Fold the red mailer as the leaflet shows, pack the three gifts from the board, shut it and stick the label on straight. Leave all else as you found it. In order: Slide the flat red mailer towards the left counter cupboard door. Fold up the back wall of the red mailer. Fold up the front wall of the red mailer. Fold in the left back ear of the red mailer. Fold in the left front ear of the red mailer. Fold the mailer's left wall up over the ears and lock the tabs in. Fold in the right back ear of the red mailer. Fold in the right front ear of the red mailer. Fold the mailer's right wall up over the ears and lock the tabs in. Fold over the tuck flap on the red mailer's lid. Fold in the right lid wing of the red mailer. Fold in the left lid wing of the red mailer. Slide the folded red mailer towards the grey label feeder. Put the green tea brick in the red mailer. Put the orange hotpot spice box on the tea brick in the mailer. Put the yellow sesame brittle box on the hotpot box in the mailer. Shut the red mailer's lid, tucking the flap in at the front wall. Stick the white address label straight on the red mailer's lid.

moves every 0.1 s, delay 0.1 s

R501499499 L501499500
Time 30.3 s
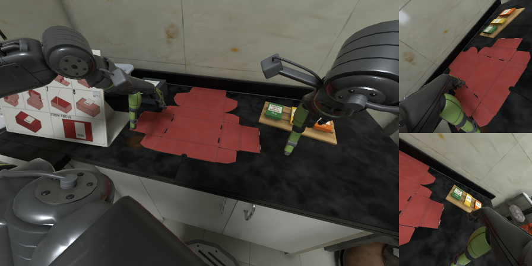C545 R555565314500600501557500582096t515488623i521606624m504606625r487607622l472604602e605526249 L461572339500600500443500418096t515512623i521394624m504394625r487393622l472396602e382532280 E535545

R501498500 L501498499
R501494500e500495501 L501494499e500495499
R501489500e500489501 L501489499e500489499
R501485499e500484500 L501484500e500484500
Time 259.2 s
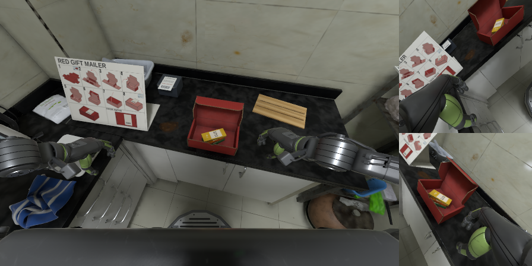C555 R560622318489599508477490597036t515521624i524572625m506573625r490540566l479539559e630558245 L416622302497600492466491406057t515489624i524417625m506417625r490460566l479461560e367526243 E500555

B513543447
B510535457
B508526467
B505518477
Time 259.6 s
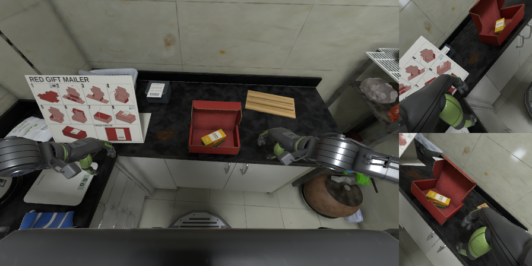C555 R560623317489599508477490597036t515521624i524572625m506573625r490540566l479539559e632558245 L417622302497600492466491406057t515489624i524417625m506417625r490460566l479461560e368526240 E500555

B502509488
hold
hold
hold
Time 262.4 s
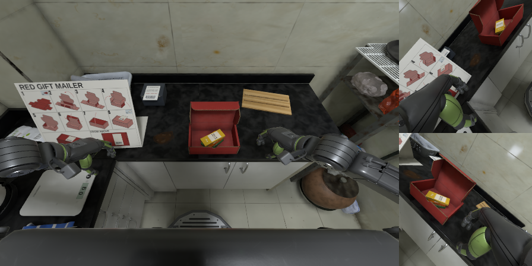C555 R559623318488599507477490597036t515521624i524572625m506573625r490540566l479539559e627579239 L416622302497600492466491406057t515489624i524417625m506417625r490460566l479461560e368526238 E500555

R500499500e486534489
Re484534490 Lt500497500i500502500m500502500
R502499501500494500500e491517493 L508496502501498496500t500494500i500505500m500505500
R504499502501487500500 L520493504502495489500
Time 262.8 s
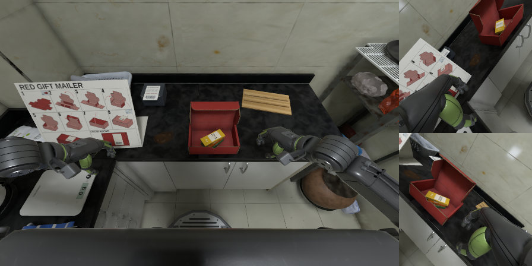C555 R559623318488599507474490596036t515521624i524572625m506573625r490540566l479539559e622591235 L417622303499600492467493406053t515487624i523420625m506419625r490460566l479461560e368527238 E500555

R505499502503483500500 L526491505502494485500t500495500i500505500m500505500
R505499502504483500500 L526491506502495484500t500496500i500504500m500504500
R505499502506484500500 L526492506502496484500t500495500
R505499503509484501500 L525492506501496483500t499500500m500501500
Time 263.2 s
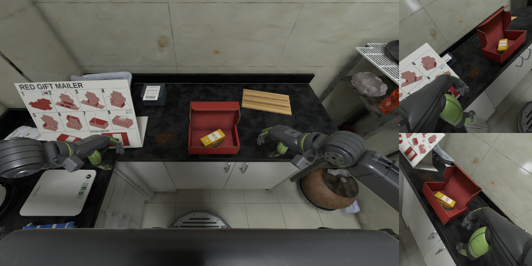C555 R561623319487599510451485586036t515521624i524572625m506573625r490540566l479539559e627581234 L429618305523597496474502404041t515481624i523425626m506425625r490460566l479461560e366533237 E500555

R505499503511485501500 L525492506501496483500t500491498i500505499m500504499r500500499l500500499
R506499502512487500500 L526492506501495483500t500501500i500501500m500501500r501500500l499500500
R505499502513490499500 L526492505502495483500t500501500r501500500l500500501
R505499502513492500500 L525493505502496483500r500500501l500500501
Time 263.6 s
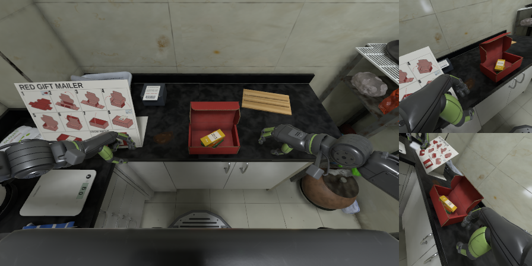C555 R564622320484596524436471571036t515521624i524572625m506573625r490540566l479539559e629573230 L441615308547588500482509402038t515479624i524427625m506427625r491460566l478461560e365541237 E500555

R504499501512498504500 L527492506501497483500i500499500r499500500
R504500501511505509500 L530491508500496483500
R504500500510508512500 L531491508500496482500
R504500500509508513500 L531491507500496482500
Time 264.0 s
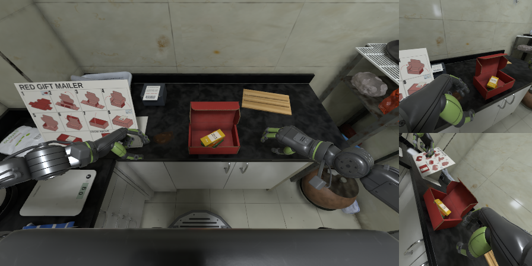C555 R565622321475588541442453567036t515521624i524572625m506573625r490540566l479539559e626578221 L455611311568573503490513401039t515480624i524426625m506426625r490460566l478461560e364553241 E500555

R505500501510509512500 L536490509498497484500
R506500501512509510500 L544488511495498486500
R505500501513508510500 L547486512494500491500
R504500501513508510500 L547486511494502497500e519535544
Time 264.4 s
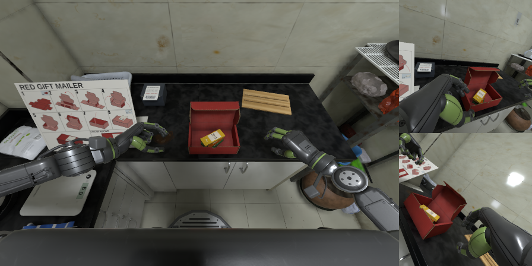C555 R567622322467574558461433563036t515521624i524572625m506573625r490540566l479539559e610598208 L473605315581558501495509400039t515480624i524426625m506426625r490460566l478461560e368571252 E500555

R504500501513508510500 L543486511495502503500e523527549
R504501501512509510500 L537487513497500507500e527522549
R504501500512508509500 L529489513500497511500e529517547
R504501500513508508500 L520490514504495515500e531511544
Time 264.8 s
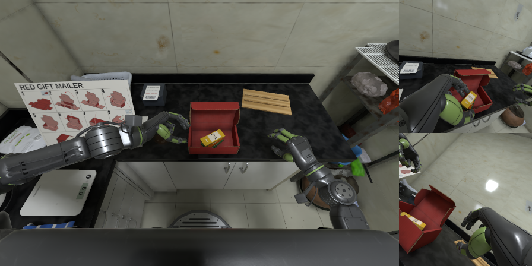C555 R568622323466557574479418553036t515521624i524572625m506573625r490540566l479539559e584615202 L489600321576565499495504400039t515480624i524426625m506426625r490460566l478461560e379580273 E500555

R504502501514506506500e450522506 L516490519504498516500
R505501502516504503500e460517513 L515489526502503516500
R504500502513502501500 L516490530499507516500
R502500501 L517490530496509516500
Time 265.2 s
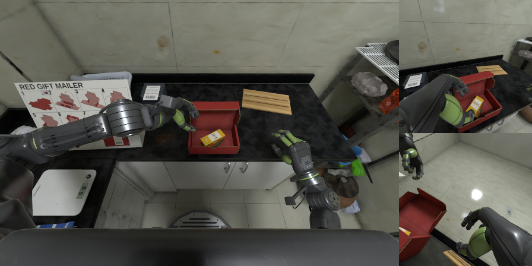C555 R570622324468538587487407536036t515521624i524572625m506573625r490540566l479539559e566623206 L495597331558581499491506401039t515480624i524426625m506426625r490460566l478461560e392577291 E500555

L516490528492509514500
L515490527489508512500
L514491526488507511500
L513493526488507510500
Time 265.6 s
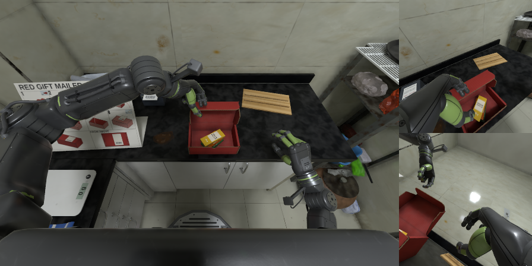C555 R570622324468537587487407535036t515521624i524572625m506573625r490540566l479539559e565623206 L501594343540590480479488403039t515480624i524426625m506426625r490460566l478461560e406567305 E500555

L512497526486506505500
L509500525483504499500
L507503525482502496500
L506504525483501496500
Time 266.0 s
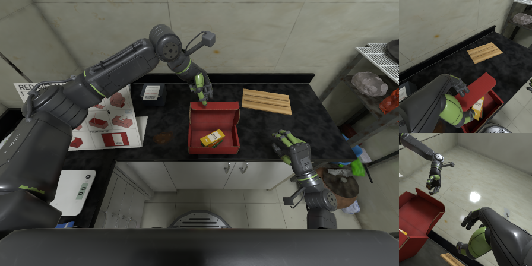C555 R570622324468537587487407535036t515521624i524572625m506573625r490540566l479539559e565623206 L505594354536583456473464411039t515480624i524426625m506426625r490460566l478461560e420564311 E500555

L506505525483502496500
L506505525483502496500
L506509517488501497500
L505515507495500498500
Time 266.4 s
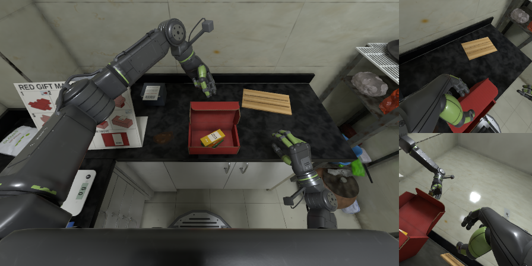C555 R570622324468538587487407535036t515521624i524572625m506573625r490540566l479539559e565623205 L509597363538568437468446422039t515480624i524426625m506426625r490460566l478461560e436563314 E500555

L503519501
L503519500
L503513499
L501506499
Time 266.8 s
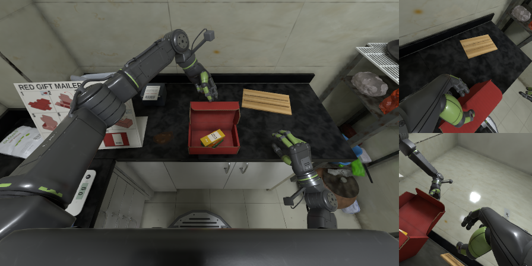C555 R570622324468537587487407535036t515521624i524572625m506573625r490540566l479539559e565623205 L511605363538567437468446423039t515480624i524426625m506426625r490460566l478461560e439566314 E500555

hold
hold
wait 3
R498498498 L497498499
hold
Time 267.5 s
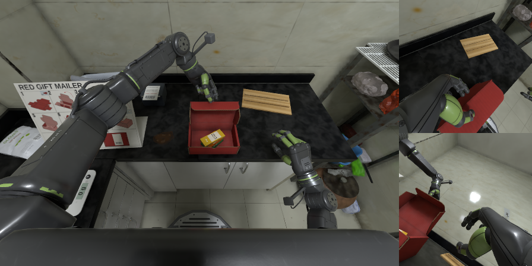C555 R570622324468537587487407535036t515521624i524572625m506573625r490540566l479539559e565623205 L511605363538568437468446422039t515480624i524426625m506426625r490460566l478461560e438567314 E500555

hold
hold
L498506491e490504498
L497513484500499500500
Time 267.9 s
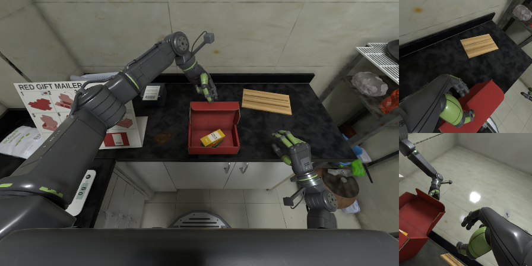C555 R569622323468537587487407535036t515521624i524572625m506573625r490540566l479539559e565623205 L510605363538568437468446422039t515480624i524426625m506426625r490460566l478461560e437567314 E500555

L496518484502499500500
L497517487506500500500
L498513485512500501500
L499508482517500501500t498499500
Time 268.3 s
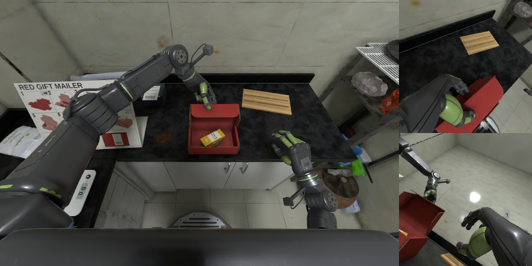C555 R570622323468537587487407535036t515521624i524572625m506573625r490540566l479539559e565623205 L510612357539571442468451419041t517482624i524426625m506426625r490460566l478461560e427573311 E500555

L499506480519500501500
L499506480519500500500t497498500
L499508481519499500500
L499510481520499501500t497497500
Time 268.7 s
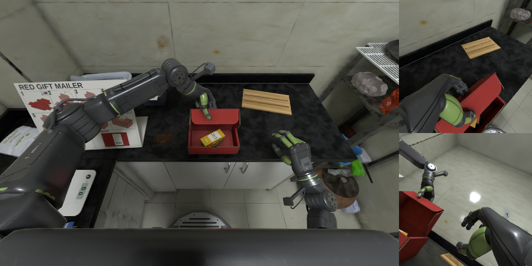C555 R570622324468537587487407535036t515521624i524572625m506573625r490540566l479539559e565623205 L510615350539585464469475408042t516482624i524425625m506426625r490460566l478461560e416577306 E500555

L499511481520500501500t497497500
L498512482519500500500m500500501
L498514484519500500500
L499516485519500501500i500501500
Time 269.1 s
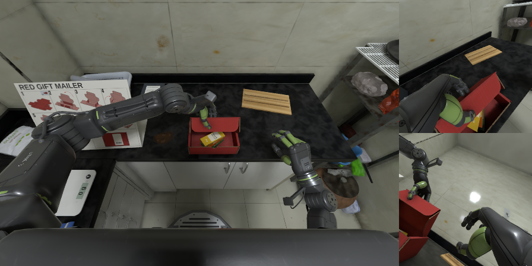C555 R570622324468537587487407535036t515521624i524572625m506573625r490540566l479539559e565623206 L510619343539592490469502405041t515481625i524425625m506425626r490460566l478461560e410583301 E500555

L499516486519500501500
L499517487519500501500t497497500i500502500
L499518488520500501500
L498519490520499501500m500502499
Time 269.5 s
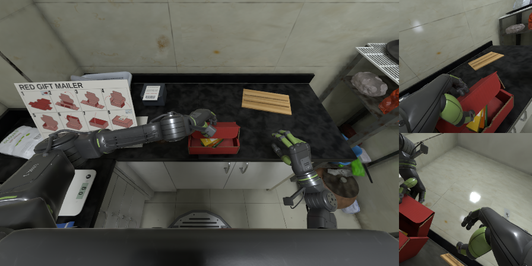C555 R570622324468537587487407535036t515521624i524572625m506573625r490540566l479539559e565623206 L510625338538591516468529410041t515481625i524425625m506425626r490460566l478461560e408594293 E500555

L498520492519499500500e499526476
L498519493518500500500e499522478
L498513496512500501500t498497499e500514485
hold
